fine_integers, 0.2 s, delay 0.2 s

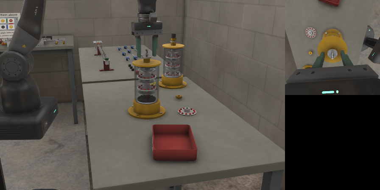R 568 7 245, 0 0 -100, -95 -31 0, 52. Base. Camera 527 -1110 475, 2 94 -34, 100 -2 0
56824,676,24516,-25435,18439,9,5193,0,0,0

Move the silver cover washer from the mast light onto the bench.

56841,676,24160,-25439,18444,-9,2493,-14,-12,-1
